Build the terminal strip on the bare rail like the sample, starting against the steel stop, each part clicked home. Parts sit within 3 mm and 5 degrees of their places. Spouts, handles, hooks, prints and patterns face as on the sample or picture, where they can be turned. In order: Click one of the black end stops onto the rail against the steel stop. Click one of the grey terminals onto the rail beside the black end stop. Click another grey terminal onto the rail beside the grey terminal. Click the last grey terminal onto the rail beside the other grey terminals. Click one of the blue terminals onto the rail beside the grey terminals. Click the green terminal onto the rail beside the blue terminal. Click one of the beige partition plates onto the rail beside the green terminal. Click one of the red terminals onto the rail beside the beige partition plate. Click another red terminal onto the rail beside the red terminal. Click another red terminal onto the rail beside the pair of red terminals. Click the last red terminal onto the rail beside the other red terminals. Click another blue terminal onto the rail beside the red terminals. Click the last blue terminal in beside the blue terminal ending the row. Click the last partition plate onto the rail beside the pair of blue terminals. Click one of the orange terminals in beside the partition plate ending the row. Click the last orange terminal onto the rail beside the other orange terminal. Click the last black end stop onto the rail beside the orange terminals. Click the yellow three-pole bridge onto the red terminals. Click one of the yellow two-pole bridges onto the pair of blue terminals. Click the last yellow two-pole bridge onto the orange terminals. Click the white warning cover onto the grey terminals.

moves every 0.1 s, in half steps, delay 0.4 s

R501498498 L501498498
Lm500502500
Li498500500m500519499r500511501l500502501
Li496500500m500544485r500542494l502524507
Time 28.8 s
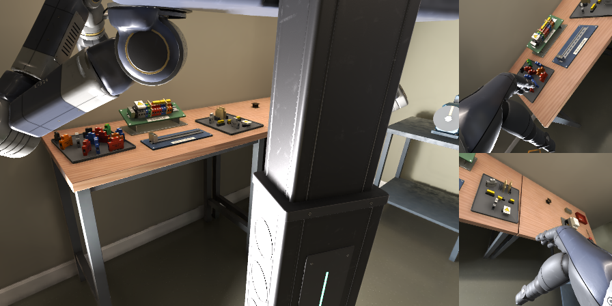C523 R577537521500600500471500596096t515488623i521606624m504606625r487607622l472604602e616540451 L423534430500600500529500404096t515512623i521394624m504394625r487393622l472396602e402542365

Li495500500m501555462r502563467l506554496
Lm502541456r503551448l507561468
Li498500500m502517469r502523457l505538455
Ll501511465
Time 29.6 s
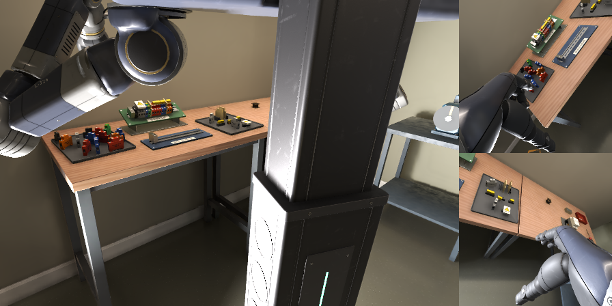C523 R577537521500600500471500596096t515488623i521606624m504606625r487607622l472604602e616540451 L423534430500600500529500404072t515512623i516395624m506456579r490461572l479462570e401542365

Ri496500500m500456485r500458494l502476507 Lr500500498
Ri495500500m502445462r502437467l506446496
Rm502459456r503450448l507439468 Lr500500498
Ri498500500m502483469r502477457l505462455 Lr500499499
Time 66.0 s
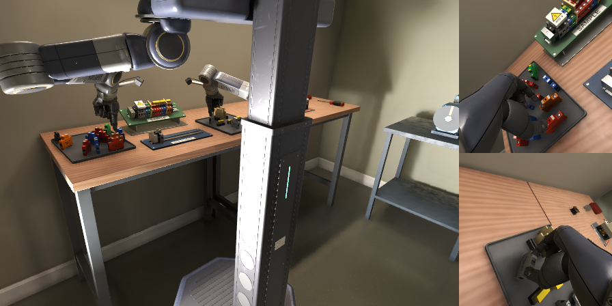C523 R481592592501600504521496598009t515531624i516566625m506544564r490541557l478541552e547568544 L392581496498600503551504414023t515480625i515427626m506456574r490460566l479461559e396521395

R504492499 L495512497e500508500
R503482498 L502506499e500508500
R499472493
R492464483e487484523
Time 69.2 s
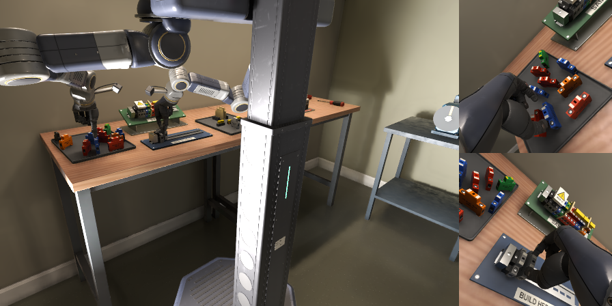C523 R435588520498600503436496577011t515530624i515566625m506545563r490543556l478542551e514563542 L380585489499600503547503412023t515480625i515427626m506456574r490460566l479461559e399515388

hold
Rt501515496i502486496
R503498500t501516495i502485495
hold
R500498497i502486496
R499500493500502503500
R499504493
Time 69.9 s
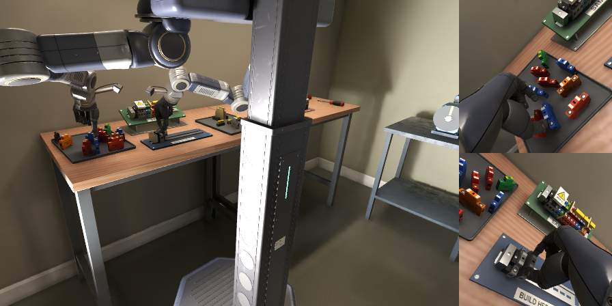C523 R435588520498600503436496577010t515530624i516565625m506545563r490543556l478542551e514563542 L380585489499600503547503412023t515480625i515427626m506456574r490460566l479461559e399515388

R499506496
R500508497
R502510499t502514496
R503516500
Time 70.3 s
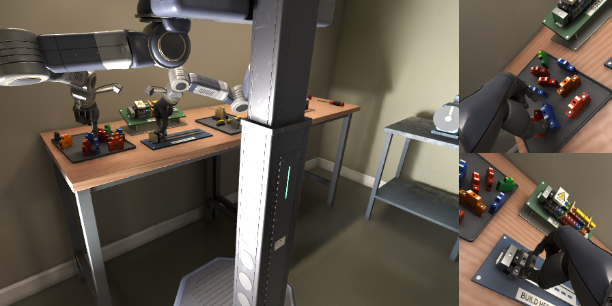C523 R434589519497600503437495577010t515530624i516566625m506545563r490543556l478542551e514563542 L380585489499600503547503412023t515480625i515427626m506456574r490460566l479461559e399515388

R503524500
R503534500
R502544503t501517495i502484495
R502546503t502518495i503481494
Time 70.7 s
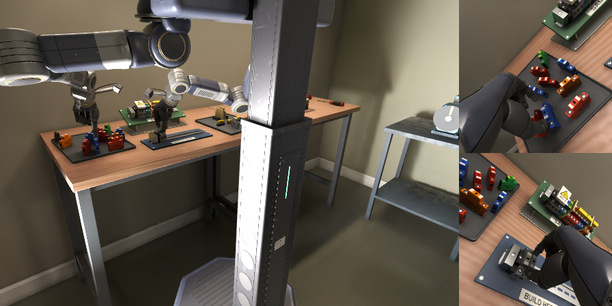C523 R434590519496600503436495577010t515530624i516566625m506545563r490543556l478542551e514564541 L380585489499600503547503412023t515480625i515427626m506456574r490460566l479461559e399515389

R502544503t502519495i503480494
R501530504
R502512503e495498504
R502500503
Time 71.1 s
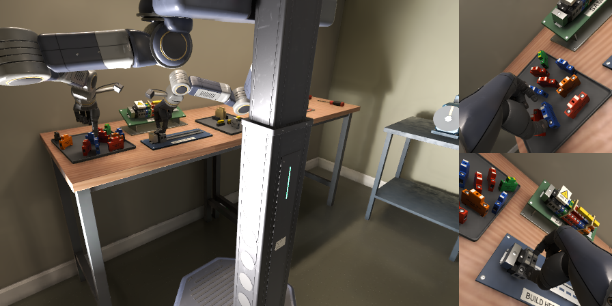C523 R434591519495600503436495577010t515531623i515567625m506545563r490543556l478542551e515565540 L381585489498600503547504412023t515480625i515427626m506456574r490460566l479461559e399515389

R503492500
R504492499t501518495i502484495
Rt502515495i502487496
R503494500t501512496i501490497
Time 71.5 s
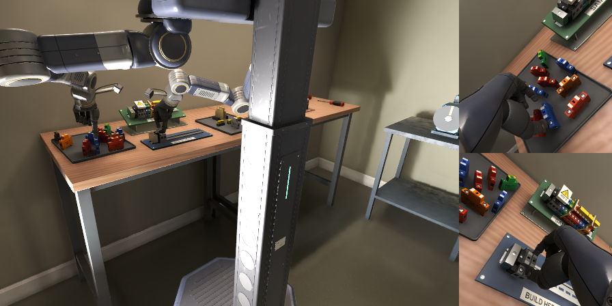C523 R434591519496600502436496577010t515530624i515566625m506545563r490543556l478542551e514565541 L380586489499600503547503412023t515480625i515427626m506456574r490460566l479461559e399515389

Rt501509497i501492498
Rt500506499i500495499
R503494500t500503500i500498500
R503492500t501500500i500501500
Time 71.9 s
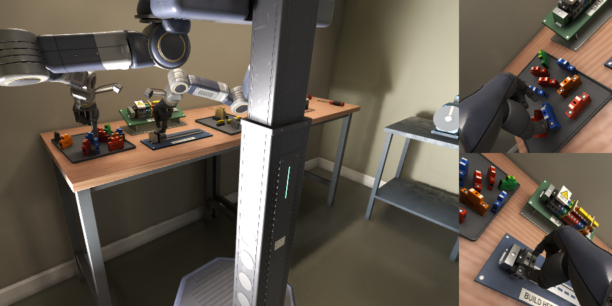C523 R434590519497600503437496577010t515530624i515566625m506545563r490543556l478542551e514564541 L380585489499600503547503412023t515480625i515427626m506456574r490460566l479461559e399515388

R503492500t500499500i500502500
R503490500t500498500i501503500
R503482500t500497500i501504500
R507470502t500494500i500504500m500499505r500498503l501498503
R525466516m500498507r500499503l500499503
R546468530m500498507r500498506l500499504
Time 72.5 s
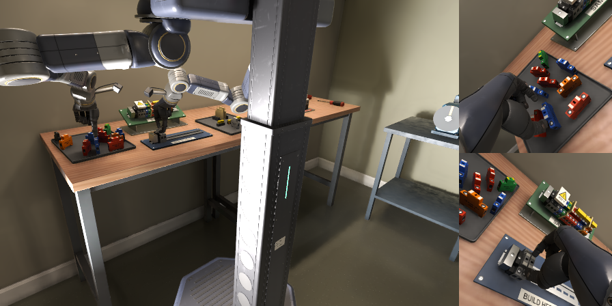C523 R434589519496600503437495577014t516528625i515567625m506545563r490543556l478542551e513564541 L380585489499600503547503412023t515480625i515427626m506456574r490460566l479461559e399515388

R569478545m500500506r500499504l500499502e561508523
R583490557500502500500m500501504l501498504e586512522
R589496562500504500500m500500502r500500502e601516512
R591498561m500500501r500500502l501499504e607516500
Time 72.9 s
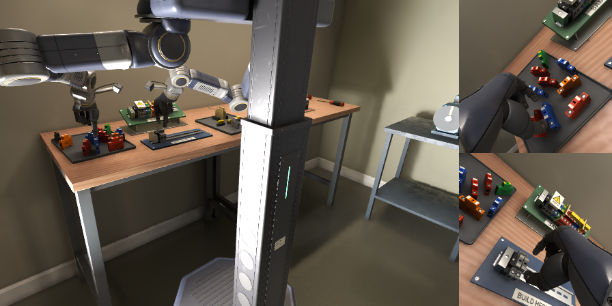C523 R436584521496600503437495577020t515523625i515572626m506543567r490542558l478541553e513563542 L380585489499600503547503412023t515480625i515427626m506456574r490460566l479461559e399515388

R589500562500504497500m500500501r500500502l500500502e609512493
R588500563500504497500r500500502e609506486
R588500563499506498500e611500479
R591500564r500500501e611492473
